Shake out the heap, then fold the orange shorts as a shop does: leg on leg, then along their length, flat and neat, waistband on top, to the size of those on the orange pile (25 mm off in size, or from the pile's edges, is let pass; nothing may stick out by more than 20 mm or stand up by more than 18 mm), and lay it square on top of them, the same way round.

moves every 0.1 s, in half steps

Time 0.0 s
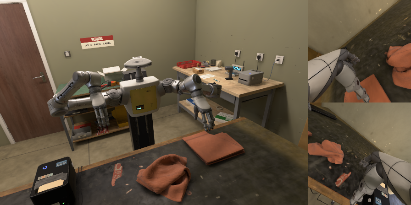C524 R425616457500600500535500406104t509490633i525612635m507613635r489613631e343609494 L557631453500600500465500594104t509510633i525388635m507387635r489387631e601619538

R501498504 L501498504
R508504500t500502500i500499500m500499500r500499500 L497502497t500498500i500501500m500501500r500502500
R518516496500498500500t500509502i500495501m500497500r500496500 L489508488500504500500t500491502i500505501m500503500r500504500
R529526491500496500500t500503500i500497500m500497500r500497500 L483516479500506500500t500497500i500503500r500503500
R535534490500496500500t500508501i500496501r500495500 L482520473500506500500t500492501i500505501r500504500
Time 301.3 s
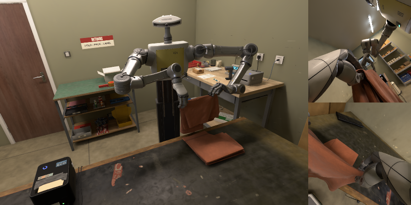C524 R539628505492599513534515407004t518543633i524563635m506565635r489560631e448581499 L592622523418547467543588518002t518455632i524437635m507436635r489441631e683566595

R496532499500500502500t501512495 L498532500t500490496
R496532499t501512495 L498532500t500490496
R498532499t501512495 L500532498t500490496
R498532499t501512495 L500532498t500490496
R499530496502500500500t501512495 L501530496t500490496
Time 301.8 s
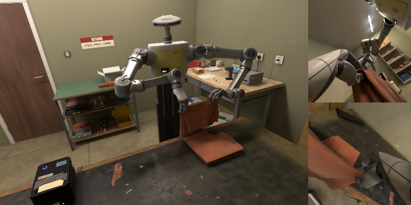C524 R539636504491599513534515407004t518543633i524563635m506565635r489560631e447587501 L592630522418547467543588518002t518454632i524437635m507436635r489441631e682573593

R501528494502500501500t501512496e500508502 L501528494502500500500t500490496
R503526485504500501500t501512496 L505528485504498499500t500490496
R507524476505500503500t501512496 L508526473504496499500t500490496
R511524467507500503500t501513495 L514524462503496497500t500490496
R513522460507500503500t501513495 L516522455503498497500t500490496e492514467
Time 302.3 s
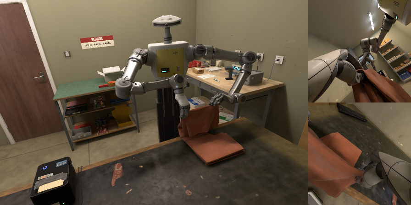C524 R541643500489598517534520408005t517543633i524563635m506565635r489560631e449589501 L593638517419548467543588520002t518454632i524437635m507436635r489441631e681580589

R514522456506500501500t501512495 L517522451504498499500t500490496
R516520453506502501500t501512495 L517522449504498499500t500490496
R514518454504502501500t501512495 L517520451505496497500t500490496
R514518456504500501500t501512495 L516520453505496497500t500490496
R513520458504500501500t501512495e519496495 L517522457505496497500t500490496
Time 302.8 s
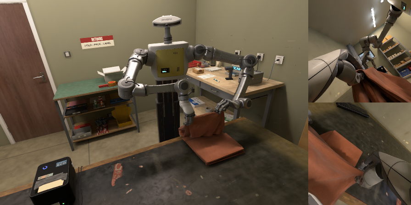C524 R545650487487596524533526409004t518543633i524563635m506565635r489560631e453589501 L599645503420551467544586525002t518454632i524437635m507436635r489441631e678584581

R513520460504500499500t501512495e519496495 L517522457505496497500t500490496
R513518460504500499500t501512496 L515520458505496497500t500490496
R511518460504500499500t501512496 L515518458505496497500t500490496
R511516460504500499500t501513496 L513516460505496497500t500490496
R512516464504500499500t501513495 L516516461503496497500t500490496
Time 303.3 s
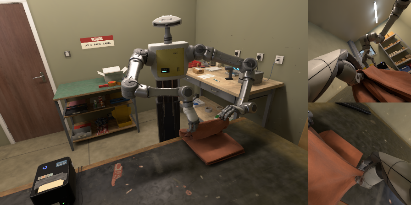C524 R549655476487595528533531411004t517543633i524563635m506565635r489560631e458589500 L603651491422554468545584531002t518455632i524437635m507436635r489441631e674589574

R512514464504500499500t501513495 L514516462503496497500t500490496
R511512467504500499500t501512495 L514516464505496497500t500490496
R511510467t501512495 L512514464t500490496
R509510469502500500500t501512495 L513512466503498497500t500490496
R510510471502500500500t501512495 L510512471503498497500t500490496
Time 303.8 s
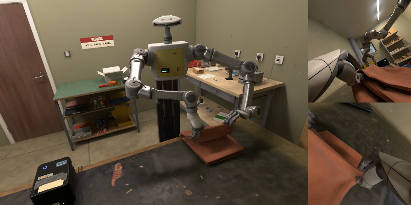C524 R552659468487594531533534412004t518544633i524563635m506565635r489560631e464590499 L607655482423556468546582534002t518454632i524437635m507436635r489441631e671592567

R508508473502500500500t501512495 L510510473503498497500t500490496
R507506476502500500500t501512495 L509508475503498497500t500490496
R506506482t501512495 L508506480t500490496
R502504489t501512496 L502502489t500490496
Rt501512496 L500498498500498500500t500490496e494498491
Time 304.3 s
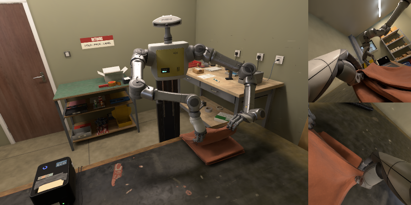C524 R555661462487593534533536413004t518543633i524563635m506565635r489560631e469590499 L609659475425558469547580537002t518455632i524437635m507436635r489441631e668595563

Rt501513496 Lt500490496
Rt501513495 Lt500490496
Rt501513495 Lt500490496
Rt501512495 Lt500490496
R497498503t501512495 Lt500490496
R495498503t501512495 Lt500490496
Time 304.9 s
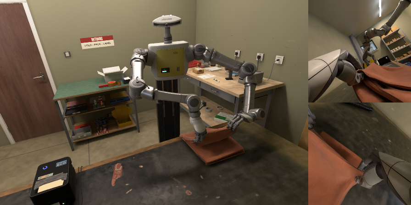C524 R555661462487593533533536413004t518544633i524563635m506565635r489560631e469590499 L609659475425558469546580538002t518455632i524437635m507436635r489441631e668594563

Rt501512495 Lt500490496
Rt501512495 Lt500490496
Rt501512495 Lt500490496
Rt501513496 Lt500490496
R499500496t501513496 L501500498t500490496
R502504491502500500500t501513495 L502504491501500498500t500490496
R505508485t501513495r500499500 L504506483t500490496
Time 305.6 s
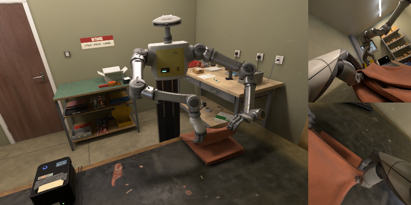C524 R555662461487593534533536413004t518544633i524563635m506565635r489560631e470590499 L610659474425559469547580538002t518454632i524437635m507436635r489441631e667594562

R504510483t501513495m500495498 L507510478503498495500t500490496
R505512478502500500500t501513495 L509512477t500490496
R507512478t501512495 L509514475503498495500t500490496
R507514478502500500500t501512495 L508516473503498495500t500490496
R507516478502500500500t501513495 L508516473505496495500t500490496
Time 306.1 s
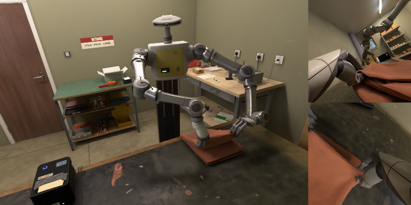C524 R557666455487592536533538414004t518544633i524563635m506565635r489559631e476591500 L612663468427562470549577541002t518454632i524437635m507437635r489441631e663597557

R507518478t501513495 L509518475505496495500t500490496
R505518478502502500500t501513495 L509520477503498495500t500490496
R506518480t501513495 L508520480503498495500t500490496
R506520482502500500500t501513495 L508520480504498493500t500490496
R504520483t501513495 L506520482504498493500t500490496
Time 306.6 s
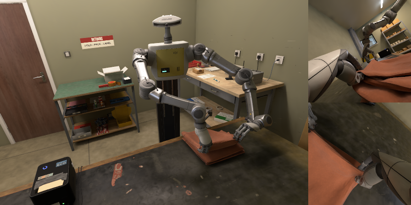C524 R560671449488591539533541415004t518544633i524563635m506565635r489559631e485593502 L615670461430566471551573545001t518454632i524437635m507437635r489441631e657601551

R503518487502500500500t501513495 L505520485504498493500t500490496i499508497
R504516489502500500500t501513495 L503518487505498495500t500490496
R502514491t501513495 L504516489503498495500t500490496
R501514494t501513495 L502514491503498495500t500490496
R499512496500500500500t501513495 L501512494503498495500t500490496
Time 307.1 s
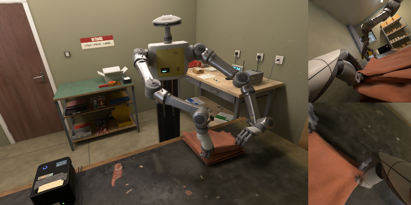C524 R561676446488591540533542415004t518544633i524563635m506565635r489559631e494595504 L616675457434570473554570548001t518454632i524437635m507437635r489441631e651605547

R498508499t501513495 L500506498t500490496
Rt501513495 Lt500490496
Rt501513495 Lt500490496
Rt501513495 Lt500490496
Rt501513495 Lt500490496
Rt501513495 Lt500490496
R499496502t501513495 Lt500490496
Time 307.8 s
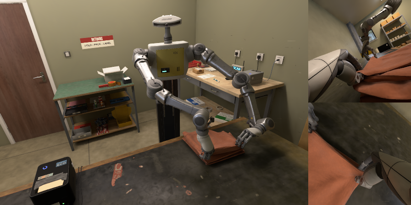C524 R561678445488591541533542415004t518544633i524563635m506565635r489559631e496595505 L617677457435571473554568549001t518454632i524437635m507437635r489441631e650606546

Rt501513495e505500497 Lt500490496e505500497
Rt501513495e498506492 Lt500490496e514500499
R495496503t501513495e492512492 L499494502t500490496e517504502
Rt501513495e494514493 Lt500490496e515506503
Rt501513495e494516493 Lt500490496e517508504
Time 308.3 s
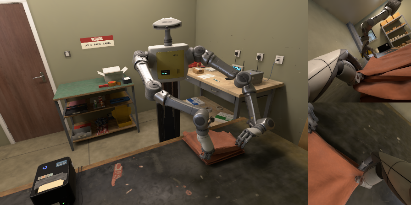C524 R561677445488591540533542415004t518544633i524563635m506565635r489559631e493597503 L617676457435571473554568549001t518454632i524437635m507437635r489441631e654606547

Rt501513495e494520491 Lt500490496e519510504
Rt501513495e494522491 Lt500490496e520512506
Rt501513495e494522493 Lt500490496e518514506
Rt501513495e496522493 Lt500490496e517514504
Rt501513495e496522493 Lt500490496e515514505
